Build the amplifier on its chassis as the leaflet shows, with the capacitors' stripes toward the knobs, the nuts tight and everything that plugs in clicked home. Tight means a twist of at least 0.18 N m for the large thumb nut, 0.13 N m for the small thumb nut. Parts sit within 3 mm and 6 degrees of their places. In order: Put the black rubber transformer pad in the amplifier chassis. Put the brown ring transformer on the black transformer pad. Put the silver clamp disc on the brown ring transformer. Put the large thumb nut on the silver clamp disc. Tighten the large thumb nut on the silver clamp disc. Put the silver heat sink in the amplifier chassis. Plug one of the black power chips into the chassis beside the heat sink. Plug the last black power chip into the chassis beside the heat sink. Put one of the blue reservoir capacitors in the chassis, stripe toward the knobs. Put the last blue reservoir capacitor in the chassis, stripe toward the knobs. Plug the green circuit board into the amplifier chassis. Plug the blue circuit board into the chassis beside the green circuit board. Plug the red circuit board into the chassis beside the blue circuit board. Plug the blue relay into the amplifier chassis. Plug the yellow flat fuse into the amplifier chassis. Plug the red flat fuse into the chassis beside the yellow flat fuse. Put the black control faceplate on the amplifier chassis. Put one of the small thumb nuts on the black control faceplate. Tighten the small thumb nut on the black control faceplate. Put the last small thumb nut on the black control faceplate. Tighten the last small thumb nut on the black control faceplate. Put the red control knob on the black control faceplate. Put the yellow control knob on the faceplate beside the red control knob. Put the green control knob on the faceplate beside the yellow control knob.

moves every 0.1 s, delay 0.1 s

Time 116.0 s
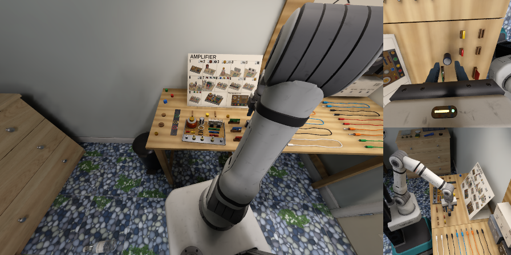C550 R578624367500600500490500401037e541518295 E486550

R500501500500532500500
R500501500499533500500
R500500500499533500500
R500500500500533500500
R500500500500533499500
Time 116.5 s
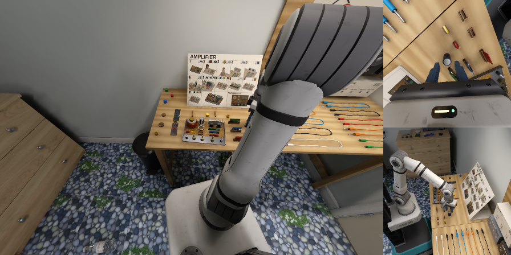C550 R578625367500600500440500420037e541518296 E486550

R500501500500533499500
R500501500500531500500
R500501500500527500500
R500500500500523500500
R500502500500516500500
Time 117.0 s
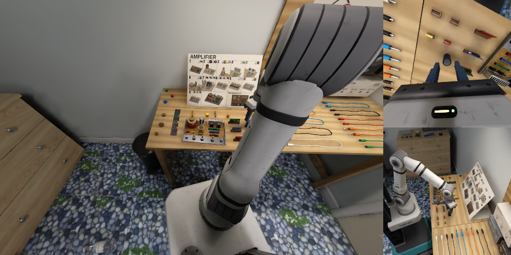C550 R578625367500600500407500463037e541518296 E486550

R500503500500510500500
R500503500500505500500
hold
hold
hold
R500494500
